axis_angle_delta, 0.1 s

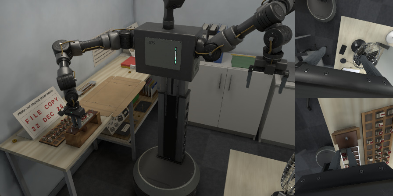R 482 -392 121, 0 0 -100, 4 -100 0, 22. L 354 525 501, 0 0 -100, 0 100 0, 110. Base. Camera 1315 448 976, -77 -36 -52, -41 91 -2

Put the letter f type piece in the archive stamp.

right position: -0.5 -0.9 2.2; gripper: 2.5
left position: 0.0 0.0 0.0
base: 0.0 0.0 0.0
